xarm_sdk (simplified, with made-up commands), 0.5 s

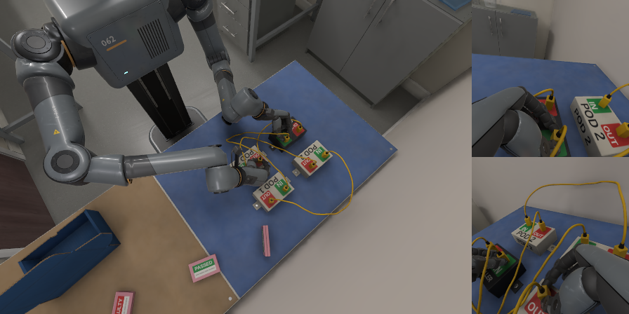R 570 121 64, -46 55 -70, 87 44 -23, 0, tips 15 36 122, 25 59 124, 6 45 63, -14 43 56. L 550 265 64, 71 -8 -70, 11 -97 22, 1, tips 14 -33 123, 24 -57 124, 6 -45 63, -14 -43 56. Base. Camera 714 -88 800, -27 20 -94, 61 79 -1
right.set_servo_cartesian([570.0, 121.3, 64.3, -161.4, -42.7, 103.9])
right.set_gripper_position(0)
right.move_thumb(14.6, 35.6, 122.5)
right.move_index(24.6, 59.1, 124.4)
right.move_middle(5.6, 45.0, 63.4)
right.move_ring(-13.6, 43.3, 56.2)
left.set_servo_cartesian([550.3, 265.3, 64.0, 162.6, -42.5, 18.5])
left.set_gripper_position(10)
left.move_thumb(14.4, -33.4, 123.2)
left.move_index(24.4, -57.0, 124.4)
left.move_middle(5.6, -45.1, 62.8)
left.move_ring(-13.6, -43.4, 56.0)
base.move(0.0, 0.0, 0.0)

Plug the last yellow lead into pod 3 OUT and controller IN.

right.set_servo_cartesian([570.8, 122.0, 65.3, -160.6, -42.2, 103.5])
right.move_thumb(19.0, 56.4, 114.7)
right.move_index(23.1, 38.1, 115.3)
right.move_middle(5.6, 44.7, 64.0)
right.move_ring(-13.5, 43.4, 56.2)
left.set_servo_cartesian([550.7, 265.5, 64.8, 162.9, -41.8, 18.2])
left.set_gripper_position(0)
left.move_thumb(19.7, -58.9, 113.1)
left.move_index(22.4, -33.3, 112.5)
left.move_middle(5.6, -45.1, 62.7)
left.move_ring(-13.5, -43.5, 55.9)
